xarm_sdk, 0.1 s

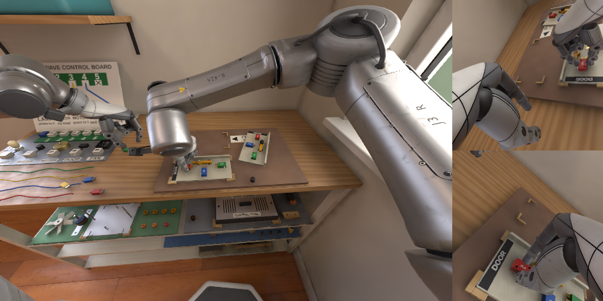R 479 167 40, 1 0 -100, 99 16 1, 4, tips 16 36 135, 17 65 136, 7 49 68, -11 46 60. L 494 338 119, 0 0 -100, -78 63 0, 15, tips 15 -28 134, 16 -73 135, 7 -47 80, -11 -43 71. Camera 138 9 416, 75 5 -66, 7 -100 0
right.set_servo_cartesian([479.4, 166.9, 39.5, 179.5, 0.3, 99.1])
right.set_gripper_position(35)
right.move_thumb(16.2, 36.3, 134.6)
right.move_index(16.9, 64.8, 135.5)
right.move_middle(6.9, 48.8, 67.7)
right.move_ring(-11.1, 46.5, 60.5)
left.set_servo_cartesian([494.3, 338.3, 118.9, 179.9, 0.2, -128.8])
left.set_gripper_position(125)
left.move_thumb(14.9, -28.3, 134.2)
left.move_index(16.3, -73.0, 135.3)
left.move_middle(7.1, -46.5, 79.6)
left.move_ring(-11.0, -43.3, 71.2)

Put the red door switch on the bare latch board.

right.set_servo_cartesian([479.4, 166.6, 39.7, 179.5, 0.3, 99.1])
right.set_gripper_position(0)
right.move_thumb(16.2, 50.3, 130.6)
right.move_index(18.9, 50.8, 130.5)
right.move_middle(6.9, 48.9, 67.7)
left.set_servo_cartesian([494.4, 338.6, 118.7, 179.9, 0.2, -128.8])
left.set_gripper_position(119)
left.move_thumb(14.8, -29.0, 134.1)
left.move_index(16.0, -73.2, 135.1)
left.move_middle(7.0, -46.7, 79.9)
left.move_ring(-11.0, -43.3, 71.3)
